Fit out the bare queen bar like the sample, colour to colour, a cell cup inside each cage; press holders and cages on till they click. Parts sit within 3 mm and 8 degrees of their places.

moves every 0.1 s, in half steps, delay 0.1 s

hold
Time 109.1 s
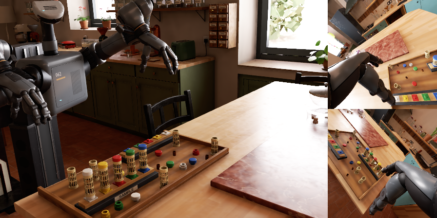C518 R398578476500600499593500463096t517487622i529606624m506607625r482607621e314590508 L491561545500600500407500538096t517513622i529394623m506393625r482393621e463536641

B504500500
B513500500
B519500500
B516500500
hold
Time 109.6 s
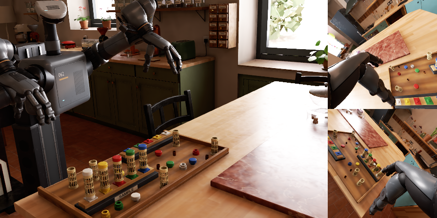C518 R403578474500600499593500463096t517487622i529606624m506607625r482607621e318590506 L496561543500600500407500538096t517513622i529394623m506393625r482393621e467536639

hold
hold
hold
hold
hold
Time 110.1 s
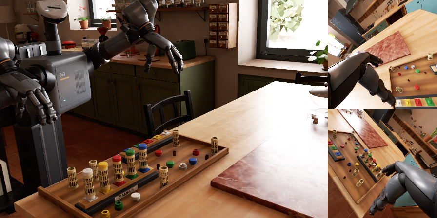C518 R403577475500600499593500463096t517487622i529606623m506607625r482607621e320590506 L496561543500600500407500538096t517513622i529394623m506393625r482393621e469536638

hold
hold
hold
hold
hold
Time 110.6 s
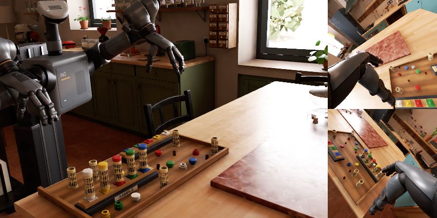C518 R404578474500600499593500463096t517487622i529606623m506607625r482607621e320590506 L496561543500600500407500538096t517513622i529394623m506393625r482393621e469536638

Rr501492501
Rr503463497
Rr505438472
Rr504446451
Rr502472455
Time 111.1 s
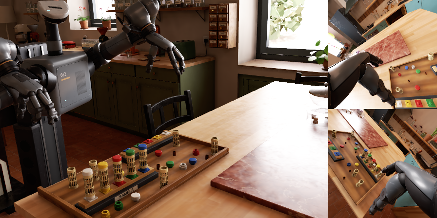C518 R404578474500600499593500463096t517487622i529606623m506607625r487546596e320590506 L497561543500600500407500538096t517513622i529394623m506393625r482393621e469536638

Rr500493475
hold
Rr500500494
R508508506500494500500t500505502i499495501m500494500
R525522516500482500500t500511502i499489501m500489500
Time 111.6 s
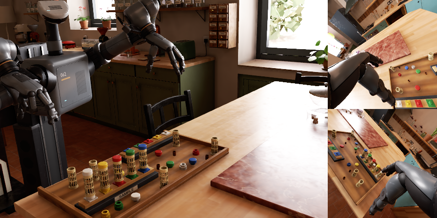C518 R404578474500600499593500463096t517487622i529606624m506607625r487540569e320590506 L497561543500600500407500538096t517513622i529394623m506393625r482393621e469536638

R544536528500474500500t500511502i499489501m500488500
R560550537500472500500t500511500i499488500m500488500
R566556542500472500500t500510500i499488500m500488500
R568558543501470498500t500510500i499489500m500488500
R568558543501470498500t500512500i499489500m500488500
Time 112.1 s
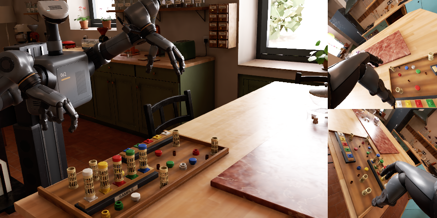C518 R418590483499600500599501487067t517504624i527586625m506588625r487540567e322591504 L497561543500600500407500538096t517513622i529394623m506393625r482393621e469536638

R568560543501472498500t500511500i499489500m500488500
R568560543500472500500t500509500i499488500m500488500e522480482
R568560543498472499500t500509500i499495500m500495500e526474479
R566562542499472497500t500508500i500496500m500495500e533470478
R566562542501472498500t500505499i500496499m500496499r500500499e538470476
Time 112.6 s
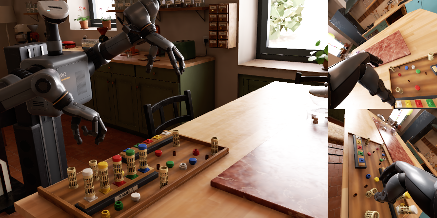C518 R437607495499600499599501514037t517519624i526572625m506573625r487540567e328587499 L497561543500600500407500538096t517513622i529394623m506393625r482393621e469536638

R563560539501472498500t500500499i500498500m500498500r500501500e547474476
R558558536501470498500t500502500i500498500m500499500
R546550529501470498500t500511498i500495499m500496499r500500498
R533540520499472497500t500501500i500501500m500500501r500499500
R519526511499478497500t500499500i500502500m500501500
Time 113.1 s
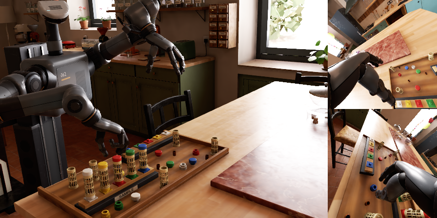C518 R451622504499600500591501541024t517527623i525567624m506568624r487541566e341581493 L497561543500600500407500538096t517513622i529394623m506393625r482393621e469536638

R506510505501490498500r500500501
hold
hold
hold
R500518500
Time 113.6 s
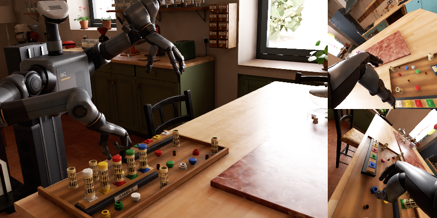C518 R453624505500600500588500547030t517524623i526570625m506570624r487540567e344583493 L497561543500600500407500538096t517513622i529394623m506393625r482393621e469536638

R499536497t500502500i500498500m500498500
R497542496t500503500i500499500m500499500
R498536499t500501500i500499500m500499500
R499524502t500504500i500496500m500496500
R499512502
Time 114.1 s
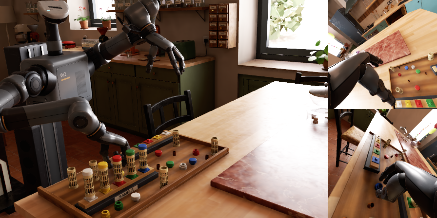C518 R453633505500600500588500547027t517526623i526569624m506569624r487540567e344586493 L497561543500600500407500538096t517513622i529394623m506393625r482393621e469536638

Ri500496500m500496500
Rt500503500i500495500m500495500
Rt500503500
Ri500495500m500495500
R500500500t500498500i500501500m500495500
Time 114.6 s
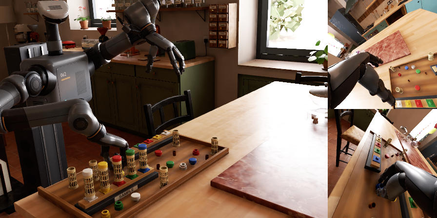C518 R453634505500600500588500547016t517530623i525563625m506562625r487540567e344587493 L497561543500600500407500538096t517513622i529394623m506393625r482393621e469536638

Rt500502500i500499500m500499500
R502496501t500507499i500498499m500499499r500500498
R504476506501492498500t500509498i500496499r500500497
R506452516501486498500t500505499m500498499
R516438541500484500500m500497499r500500497
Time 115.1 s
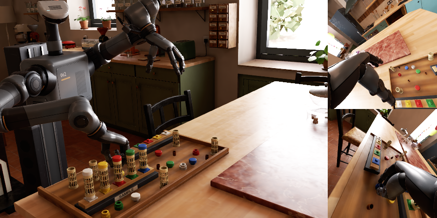C518 R453630506500600500586499550013t517532623i525561624m506561625r487540564e344586493 L497561543500600500407500538096t517513622i529394623m506393625r482393621e469536638

R525438565500482500500t501504499m500496498r500500497
R529456578500482500500 L501500503
R531478579500482500500t501505499r500501498
R525500560500482500500i500497500r500501498
R514512540502484501500
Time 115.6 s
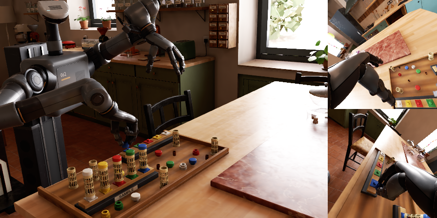C518 R461619525500600500576500565013t517531623i525561625m506561624r487541560e358588491 L497561543500600500407500538096t517513622i529394623m506393625r482393621e469536638

R505512518t500506499i500497499m500496499r500501498
R500504504501498498500i500496499
R500500500t500507498
Rt501507498m500495498
R500500500t501508498r500500499
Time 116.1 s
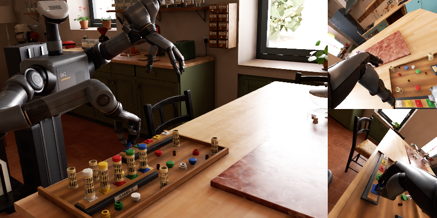C518 R461621527501600500573499568012t516532624i525560625m506561625r487542558e359589491 L497561543500600500407500538096t517513622i529394623m506393625r482393621e469536638

R498504499
R498510499
R498514499i500496499r500501499
R498520499
R498530499m500494498
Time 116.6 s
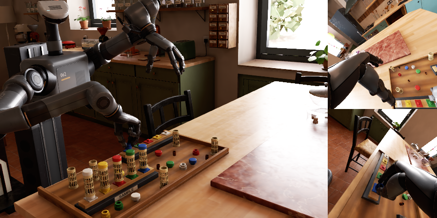C518 R461623527501600500573499568012t517532623i525560625m506561625r486543557e359590491 L497561543500600500407500538096t517513622i529394623m506393625r482393621e469536638

R497540496
R496538494m500495498
R496526494500500504500
R499510497
R500494500t501507499m500496499r500499501
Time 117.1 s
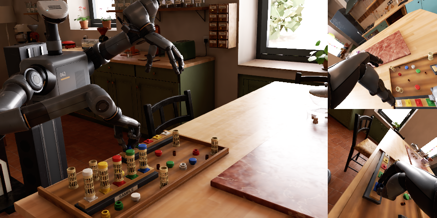C518 R461625527502600500573499568012t516532623i525560625m506560625r486543557e358591492 L496561544500600499407500538096t517513622i529394623m506393625r482393621e469536638

R500492500
Rt501508498i500495499m500495498
R499494502r500500499
Rr500501499
Rt500506498i500497498m500496498 L500500504
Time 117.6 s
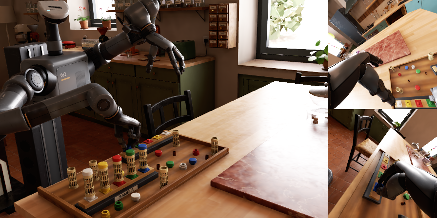C518 R461625527500600500573500568012t517532624i525560625m506560625r486542557e359590491 L497561543500600500407500538096t517513622i529394623m506393625r482393621e469536638

R500496500500498500500t500502500i500499500m500499500r500500501 L500496529500504500500
Rt500499500i500501500m500501500 L499492557500508500500
R501496503498498499500i500501500m500502500 L504490586500510500500
R501496503t500498500i500501500m500502500 L505490602500510500500
Rt500497500i500502500m500503500 L504488608500510500500
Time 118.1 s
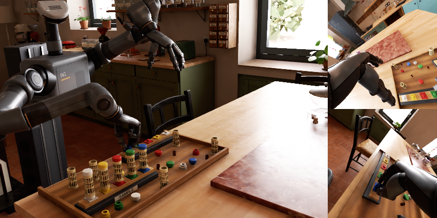C518 R461624527500600500572500569015t517530624i525561625m506562625r487542558e359590491 L497560556500600500410500543096t517513622i529394623m506393625r482393621e472536650

R502496501t500495500i501507500m500506500r500499501 L503488610501510503500
R513480500500504500500t500493499i501509499m500508499r500499504 L501490609501510503500
R532464502500508500500t500495499m500506499r500499505 L501490609502510501500
R562464505500508500500t500498500i500503500r500499506 L503492610502510501500
R590474507500508500500r500499505 L505494611502510501500
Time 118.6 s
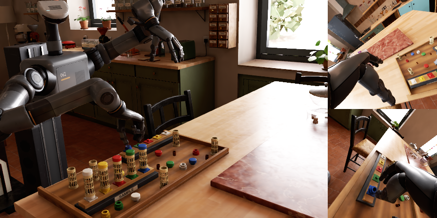C518 R468618527501600500575500566031t516523623i526570625m506570624r487541563e367590491 L498557589501600499415501552096t517513622i529394623m506393625r482393621e471540685

R603488507500506500500 L506498605501510503500
R606496506500506500500r500500502 L505500593501510503500
R603502507500506500500 L502504570502510501500
R601508506498508499500 L500508547502508501500
R602514504499508497500 L499508521
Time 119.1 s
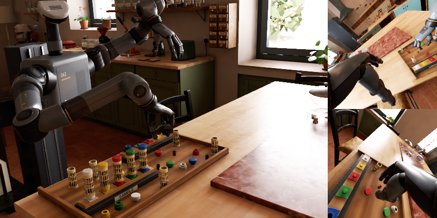C518 R497617529499600500579500561030t516523624i526570625m506571624r487540567e395592498 L498558611500600500420500559096t517513622i529394623m506393625r482393621e462544705

R602518504499506497500 L502502505500502500500
R596522503498506499500
R587524504498508499500 L500500500
R564524504499508497500
R539522501499506497500
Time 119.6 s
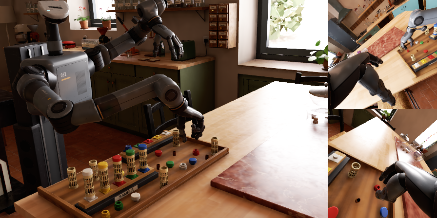C518 R521622530499600500583501556030t516523624i526570625m506571624r487540567e415590511 L499558612500600500420500560096t517513622i529394623m506393625r482393621e461544706

R517514497499504497500m500499500
R505504498
hold
hold
R498518499 L500500500
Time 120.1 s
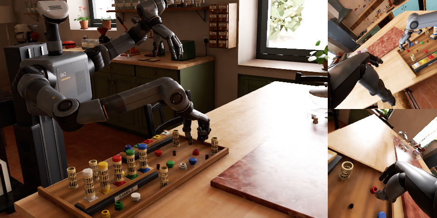C518 R523624530500600500584500555030t516523624i526570625m506570624r487540567e417590513 L498558612500600500420500560096t517513622i529394623m506393625r482393621e461544706

R499538497t500502500i500498500m500498500
R499544497t501505499i500497499m500499500
R498536499t500503500i500497500m500498500e496510500
R499524502t500505500i499495500m500496500e498504499
R500512500
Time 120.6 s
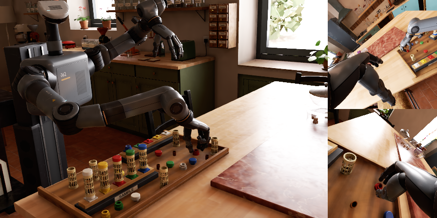C518 R523633529500600500584500555024t517527623i525567625m506568624r487540567e415593513 L498558611500600500420500560096t517513622i529394623m506393625r482393621e461544706

R500504500t500504500i499494500m500495500
R500502500t500504500i499494500m500495500
Rt500499500i500499500m500495500
Rt500499500m500495500
Rm500495500
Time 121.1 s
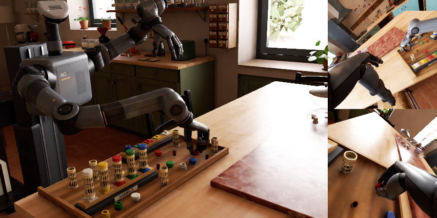C518 R523633530500600500584500555016t516529624i525562625m506561625r487540567e415594513 L498558612500600500420500560096t517513622i529394623m506393625r482393621e461544706

Rt501504499i500497499m500500499
Rt501509498i500495499m500500499r500500499
Rt501510498i500495499m500499499r500500497
R497498501t500508498
R487482505r500500497
R473464509i500496499m500497499r500500497
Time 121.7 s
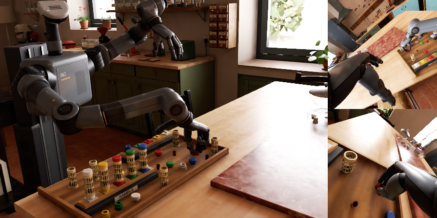C518 R522633530500600500584500555012t517532623i525561625m506560624r487541564e414594512 L498558612500600500420500560096t517513622i529394623m506393625r482393621e461544706

R449454518t501507498i500495498m500496498
R425456527r500500497
R414464532502500501500
R411470533i500496499r500500497
R410478535
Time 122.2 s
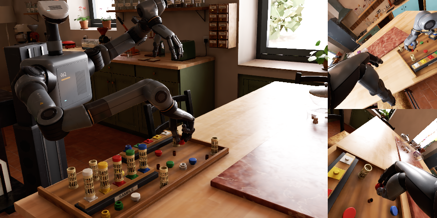C518 R505622536501600500584499554012t516532623i525560624m506560624r487541560e399595501 L498558612500600500420500560096t517513622i529394623m506393625r482393621e461544706

R410484535e433498468
R414490532r500501498
R420496528
R439506522
R462512515r500502499
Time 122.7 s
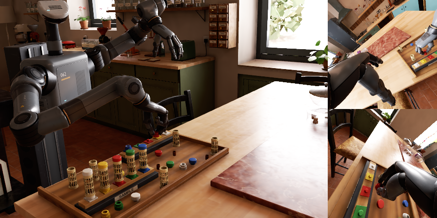C518 R484619544501600500584499554012t516532623i525561624m506560624r487541557e385595496 L498558612500600500420500560096t517513622i529394623m506393625r482393621e461544706

R483508508
hold
R500500500
hold
hold
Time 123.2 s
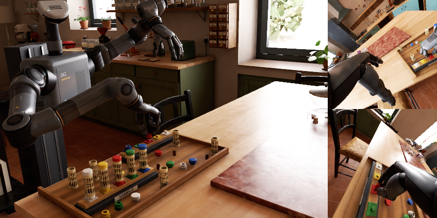C518 R479621546500600500584500555012t516532623i525561624m506560624r486543556e381596495 L498558612500600500420500560096t517513622i529394623m506393625r482393621e461544706

R496502500
R494504499
hold
R498500499
hold
hold
